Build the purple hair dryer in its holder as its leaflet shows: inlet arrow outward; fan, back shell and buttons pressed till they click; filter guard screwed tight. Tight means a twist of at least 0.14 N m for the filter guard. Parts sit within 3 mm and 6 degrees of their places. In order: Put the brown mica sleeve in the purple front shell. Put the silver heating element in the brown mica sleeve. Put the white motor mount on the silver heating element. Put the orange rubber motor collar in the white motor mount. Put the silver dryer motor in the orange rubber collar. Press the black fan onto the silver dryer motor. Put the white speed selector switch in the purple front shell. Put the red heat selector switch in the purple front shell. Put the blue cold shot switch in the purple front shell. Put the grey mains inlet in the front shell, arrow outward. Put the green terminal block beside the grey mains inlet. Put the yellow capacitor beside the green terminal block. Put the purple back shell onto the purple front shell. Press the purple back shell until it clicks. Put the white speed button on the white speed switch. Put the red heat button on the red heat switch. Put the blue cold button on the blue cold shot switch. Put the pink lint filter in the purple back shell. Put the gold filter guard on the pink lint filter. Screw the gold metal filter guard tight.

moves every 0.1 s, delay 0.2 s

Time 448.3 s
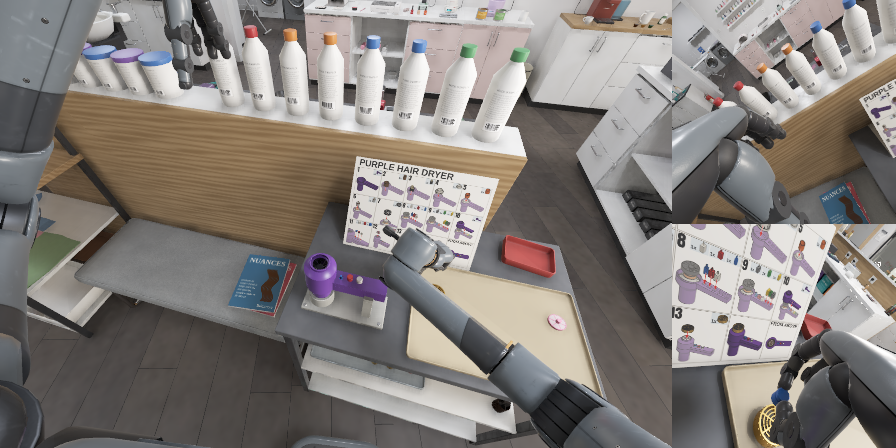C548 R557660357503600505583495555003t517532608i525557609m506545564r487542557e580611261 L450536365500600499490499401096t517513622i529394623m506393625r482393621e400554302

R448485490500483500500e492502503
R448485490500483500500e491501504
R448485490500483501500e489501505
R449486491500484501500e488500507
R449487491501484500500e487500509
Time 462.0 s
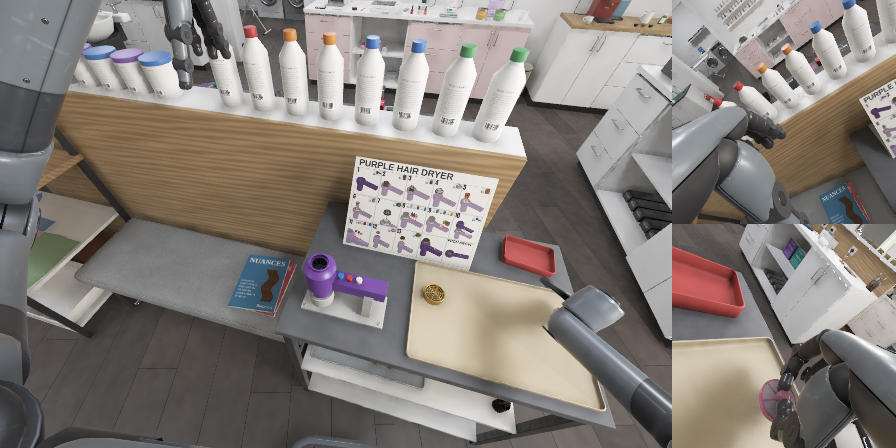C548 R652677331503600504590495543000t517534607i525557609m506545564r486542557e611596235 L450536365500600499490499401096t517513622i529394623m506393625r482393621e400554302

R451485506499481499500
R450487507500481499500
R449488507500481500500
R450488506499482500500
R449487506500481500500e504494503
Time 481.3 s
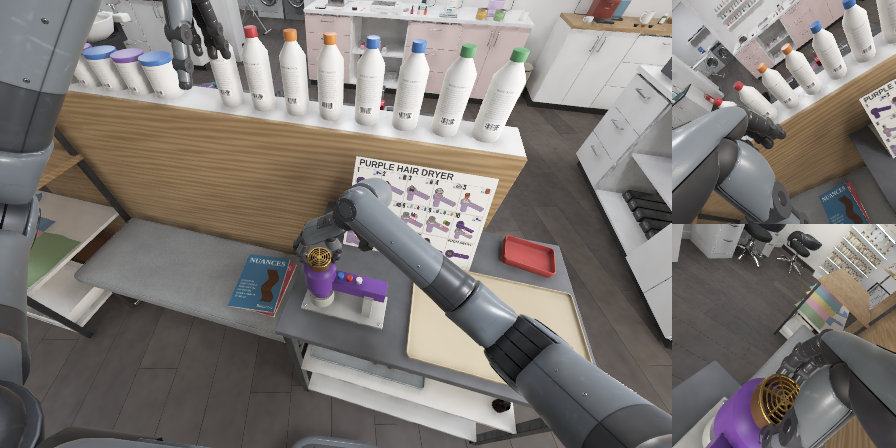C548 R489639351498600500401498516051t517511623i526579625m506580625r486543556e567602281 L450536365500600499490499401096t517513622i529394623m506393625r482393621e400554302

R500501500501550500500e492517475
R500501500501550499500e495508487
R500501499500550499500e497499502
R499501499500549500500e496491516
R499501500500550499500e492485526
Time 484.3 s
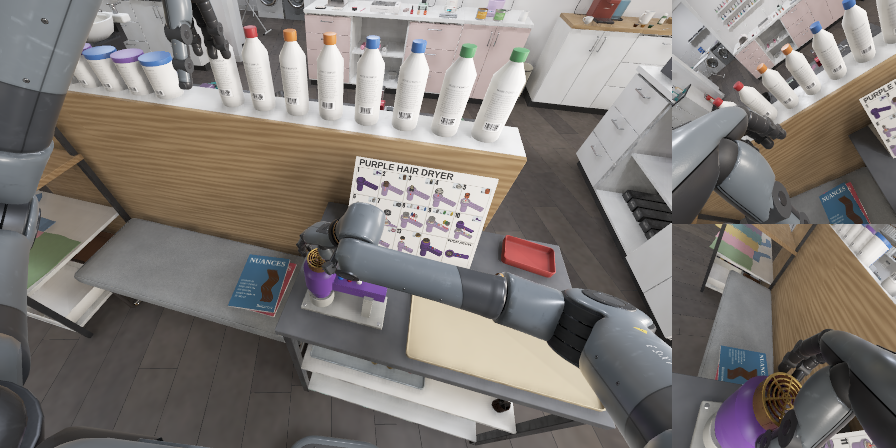C548 R489640350500600502414499551069t517504623i527589625m506589625r487540567e585585289 L450536365500600499490500401096t517513622i529394623m506393625r482393621e399554302

R500499501499455501500
R499498501499457501500t500506500i500495500m500495500
R498497500499462501500t500505500i500495500m500495500
R499498499499472501500t500504500i500495500m500495500
R500499499499485500500t500499500i500495500m500495500
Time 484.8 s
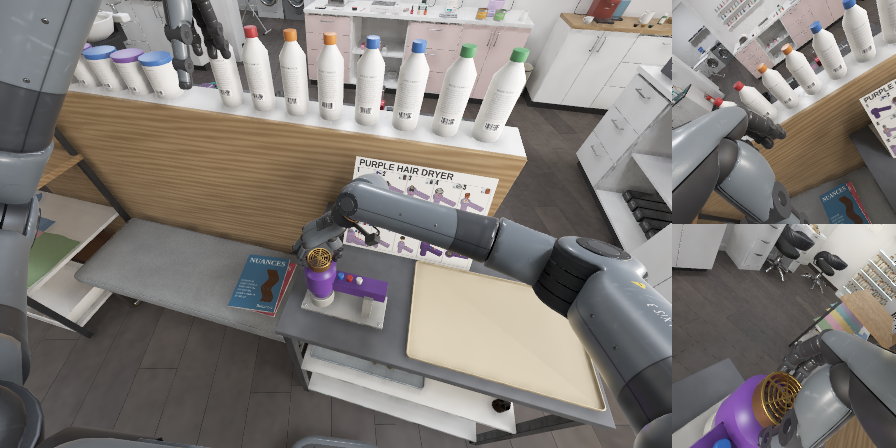C548 R490640351499600502402499482057t517510623i527584625m506584625r487540567e579576297 L450536365500600499490499401096t517513622i529394623m506393625r482393621e400554302

R500499499499499500500t500501500i500499500m500499500
R500500500500514500500t500508500i500498500m500497499r500500499
R501501500500526499500t501515499i500495500m500495499r500500497
R501501500500537499500t501518498i500493499m500493498
R500501499500544500500t501516498r500500497e528515480
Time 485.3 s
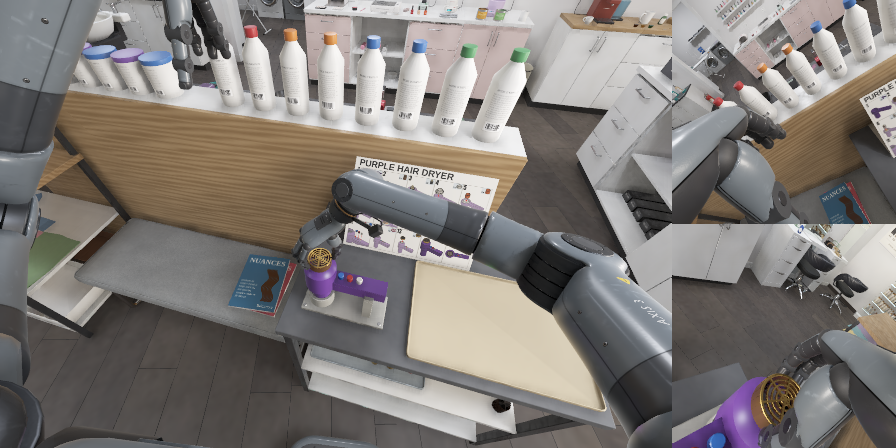C548 R489640351499600501403499477053t517511624i527580625m506581625r487540566e574576299 L450536365500600499490499401096t517513622i529394623m506393625r482393621e400554302

R500501499500547501500t501516498i499491499m500490498r500500497
R500500500501546501500r500500497e512530476
R499500500501547501500r500500497
R499500500501551500500
R500500500501553500500r500501497
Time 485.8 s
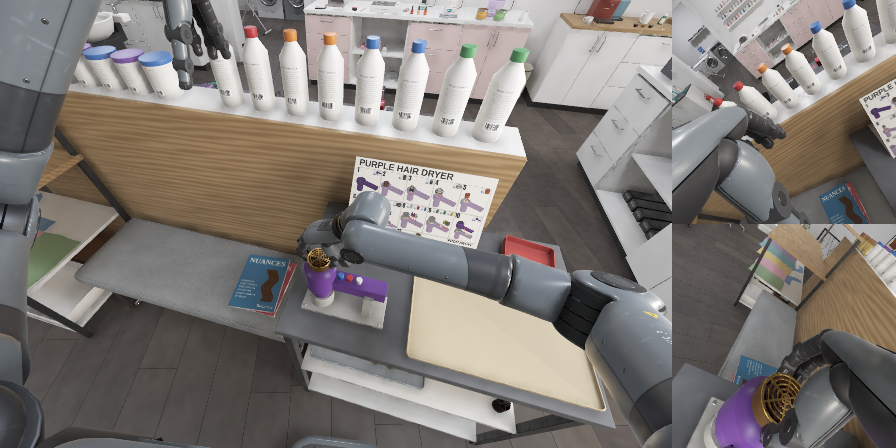C548 R489640350499600501415498553051t516513623i527580625m506581624r487541561e585584290 L450536365500600499490499401096t517513622i529394623m506393625r482393621e400554302

R500500500501553500500
R500500501501552500500
R500500500501553499500t502516498r500501499e455515497
R501500500500553499500e452506503
R501500500500553499500t501515499i499492500m500492499r500501499
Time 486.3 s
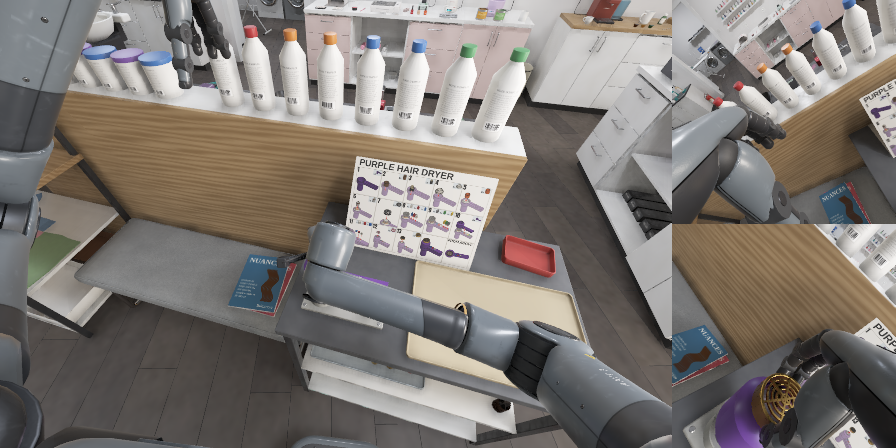C548 R489640351499600502495498600051t517512623i527580625m506581624r487542558e572602280 L450536365500600499490499401096t517513622i529394623m506393625r482393621e400554303

R500500500500546499500t500507500i500497500m500496500
R500500499500536499500t499500500i500501500m500501500r500499501e461496503
R501500499500522499500t500499500m500501500r500499501
R501500499500509499500t500499500i500502500m500502500
Rt500498500i500502500m500502500
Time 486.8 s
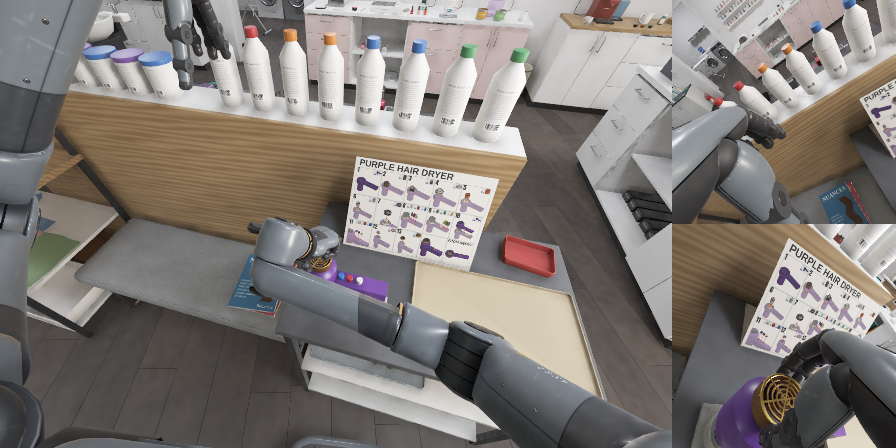C548 R489640351500600503568498573054t516511624i527581625m506582625r487542557e548604281 L450536365500600499490499401096t517513622i529394623m506393625r482393621e400554302

Rt500496500i500504500m500504500
Rt500494500i501506500m500505500r500499504
Rm500504500r500499505
Rr500499506
R500500500500493500500m500501500r500500505
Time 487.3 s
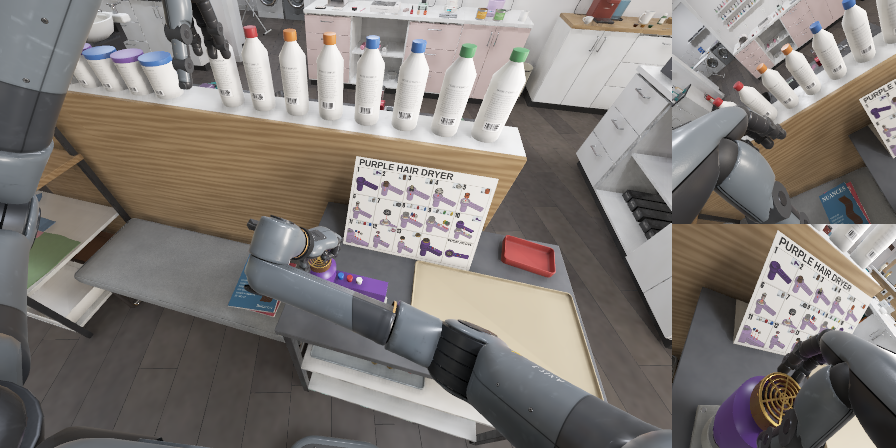C548 R489640351501600503571497570065t516506624i527587625m506587625r487541560e545603281 L450536365500600499490499401096t517513622i529394623m506393625r482393621e400554303

R500500500500481500500r500500504e522500503
R501500500500468500500
R502500500500457500500
R502500499500450500500e554493502
R501500498500447500500
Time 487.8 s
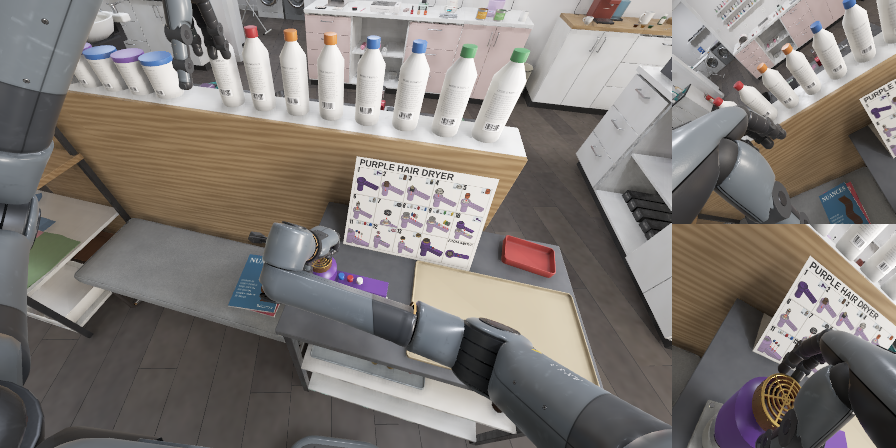C548 R489640351501600503543497590068t516504624i527589625m506589625r487540566e554603282 L450536365500600499490499401096t517513622i529394623m506393625r482393621e400555302

R500499499499448500500
R500499500499448500500e541475507
R500499500499448501500
R501499500499448501500
R501499500500450501500
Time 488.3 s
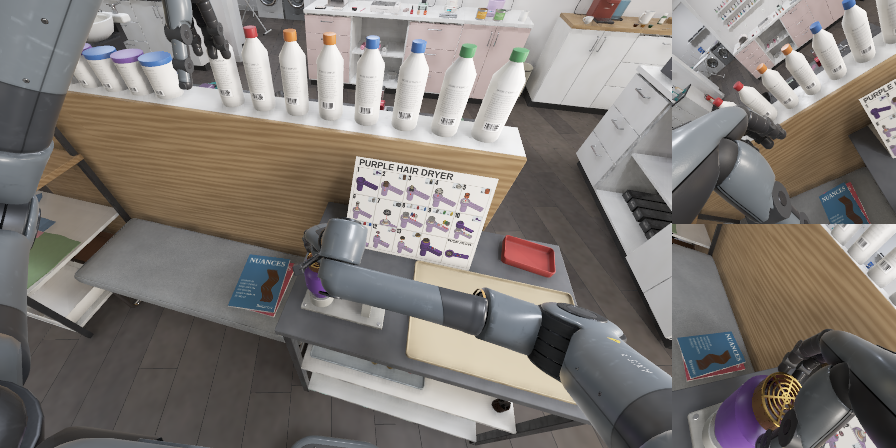C548 R489640350501600503450498587068t516504624i527589625m506589625r487541566e579596284 L450536365500600499490499401096t517513622i529394623m506393625r482393621e400555302

R501499501500453501500
R501499502499456501500t501503500i500497500m500496500
R500498502499457500500t501504500i500496500m500495500
R499498500499457500500t500504500i500496500m500495500
R498498499499461501500t500504500i500496500m500495500
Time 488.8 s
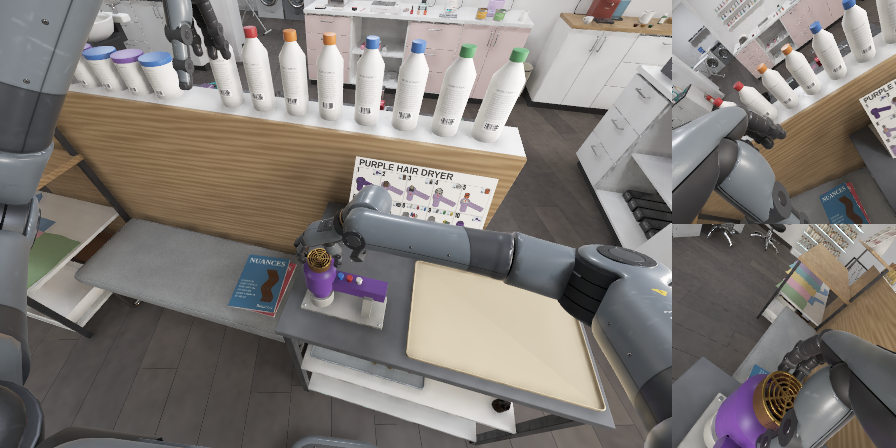C548 R490640351499600502402499518065t517505624i527587625m506587625r487541566e585576294 L450536365500600499490499401096t517513622i529394623m506393625r482393621e399555302

R498498499499467501500t500504500i500496500m500499500
R499499499499480500500t500504500i500495500m500501500
Rt500499500i500495500
R500500500500508500500i500495500
R500500500500521500500t500505500i500499500m500497500
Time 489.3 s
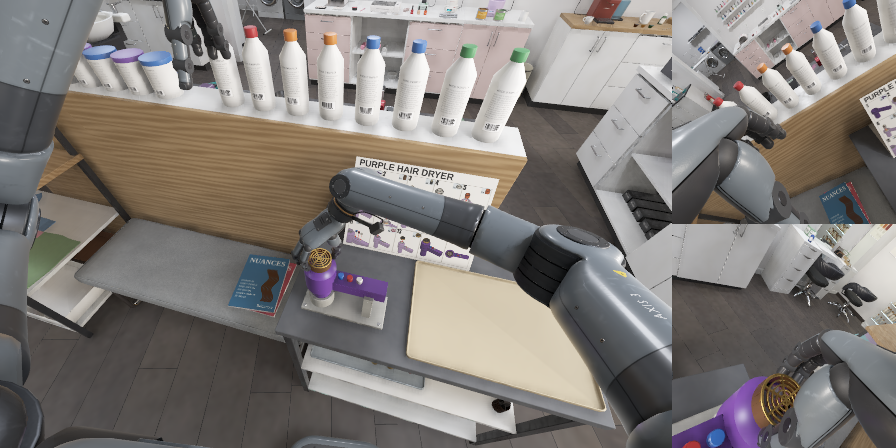C548 R489640350498600501407499464056t517509624i527580625m506584625r487541566e572574300 L450536365500600499490499401096t517513622i529394623m506393625r482393621e400554302

R501501500500533500500t500512499i500496499m500493499r500500497
R501501500500541500500t501517498i500494499m500491498e530503487
R501501499500544500500i499492499r500500497e525514482
R500500499500544501500t501515499i499489499m500491499r500500497
R500500500501545501500r500500497
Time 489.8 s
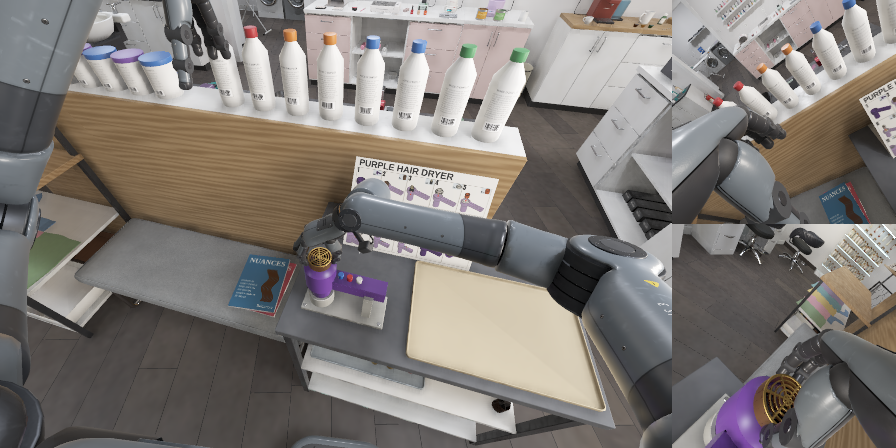C548 R489640351499600501401499515051t517513623i527579625m506582624r487541564e582574297 L450536365500600499490499401096t517513622i529394623m506393625r482393621e400555302

R500500500501547500500r500500497
R500500500501550500500t502515498m500491498r500500497
R501500501501553500500
R502500501501553500500r500501498
R502501501501553500500
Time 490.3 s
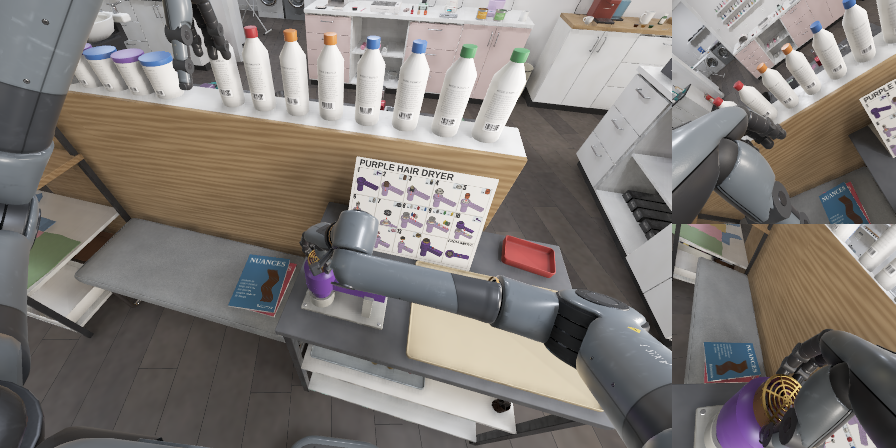C548 R489641350499600502447498585051t517512624i526579625m506581625r487541559e583590286 L450536365500600499490499401096t517513622i529394623m506393625r482393621e400555302

R501501500501553499500e453517498
R501501500500553499500t500516498r500501499e450508503
R502500500500550499500t500511499i499493499m500494499
R502500499500542499500t500503500i500498500m500498500
R502500498500531499500t500499500i500501500m500501500r500499501
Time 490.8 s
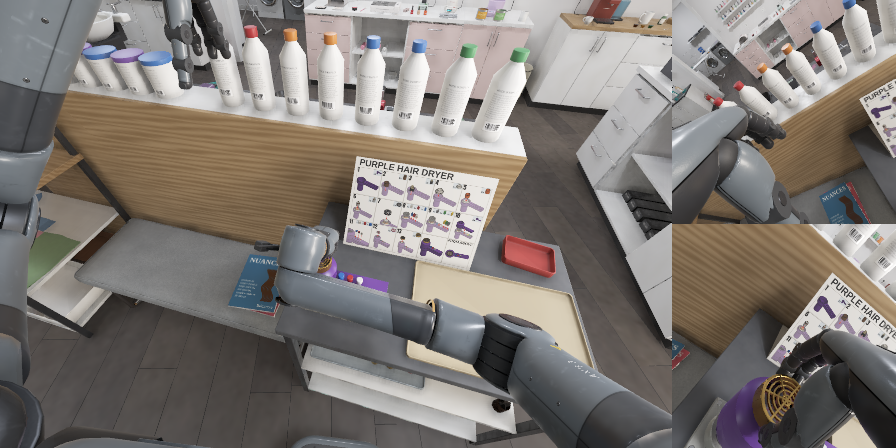C548 R489641351499600503540498592051t517512624i526579625m506581624r487542557e562602283 L450536365500600499490499401096t517513622i529394623m506393625r482393621e400554302

R501500498500517499500t500499500i500502500m500502500
Rt500499500i500502500m500502500
Rt500498500i500502500m500502500
Rt500494500i501507500m500506500r500500502
Ri501509500r500499505
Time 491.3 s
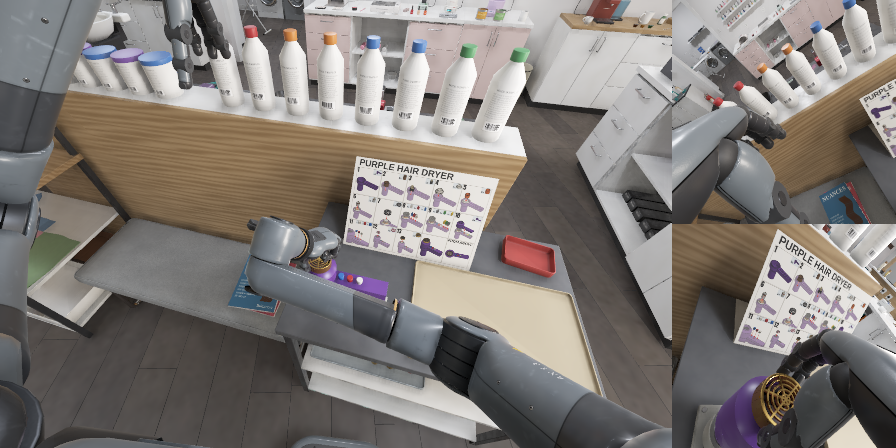C548 R489641351501600503571497570057t518509624i527582625m506583625r487541558e546602282 L450536365500600499490499401096t517513622i529394623m506393625r482393621e400554302

Rt499497500r500499506
Ri500502500r500499505
R500499500500492500500i500499500r500500504
R501499500500480500500e523500503
R501500500500467500500
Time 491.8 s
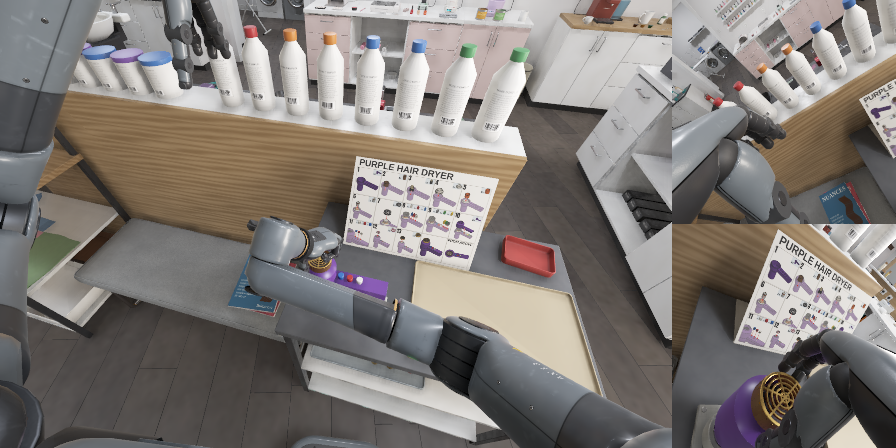C548 R489641351501600503570497571068t517504624i528590625m506589625r487540565e546602282 L450536365500600499490499401096t517513622i529394623m506393625r482393621e400554302

R501500500500455500500
R501500499500449500500e554491503
R501500499500447500500
R500500499499448500500
R499499499499448500500e540473507
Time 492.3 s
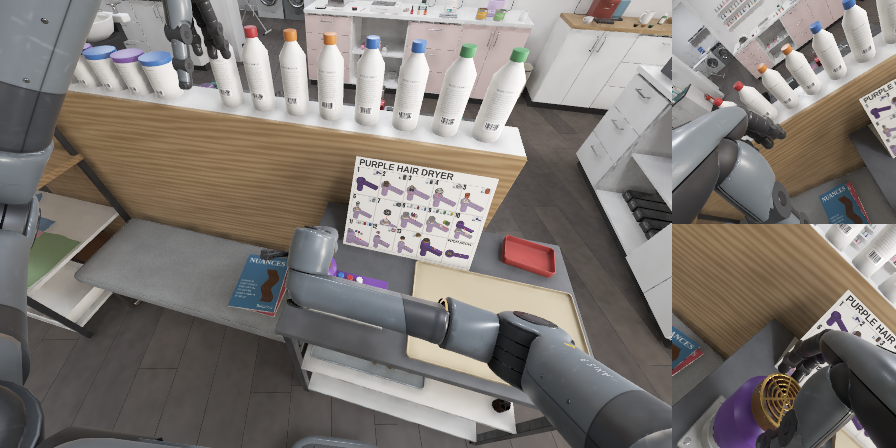C548 R489641351501600503504497600068t517504624i527589625m506589625r487540566e566601283 L450536365500600499490499401096t517513622i529394623m506393625r482393621e400554302

R500499500500447501500
R501499500500447501500
R500499500499451501500
R500498501499456501500
R501498502499458500500t500504500i500497500m500496500
